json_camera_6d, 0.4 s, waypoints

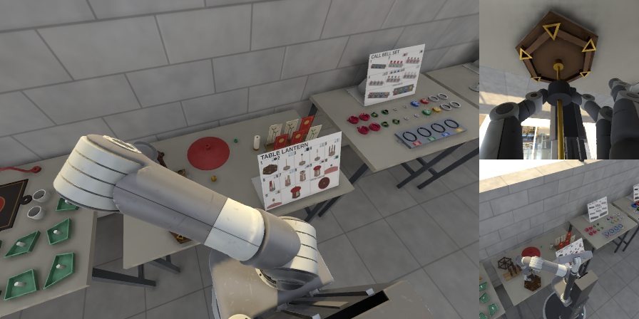R -245 207 820, 35 79 50, 77 -54 33, 36, tips 0 -30 175, 30 99 175, 0 29 177, -30 99 175. Base. Camera 1680, 0 -58 -81
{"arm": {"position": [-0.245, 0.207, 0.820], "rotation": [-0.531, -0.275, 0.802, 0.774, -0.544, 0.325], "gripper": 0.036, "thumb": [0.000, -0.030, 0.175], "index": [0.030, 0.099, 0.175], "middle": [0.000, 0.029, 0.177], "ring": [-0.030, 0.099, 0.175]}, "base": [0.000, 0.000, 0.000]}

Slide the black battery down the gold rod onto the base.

{"arm": {"position": [-0.245, 0.242, 0.868], "rotation": [-0.534, -0.285, 0.796, 0.775, -0.541, 0.326], "gripper": 0.021, "thumb": [0.000, -0.012, 0.169], "index": [0.030, 0.099, 0.175], "middle": [0.000, 0.000, 0.167], "ring": [-0.030, 0.099, 0.175]}, "base": [0.000, 0.000, 0.000]}
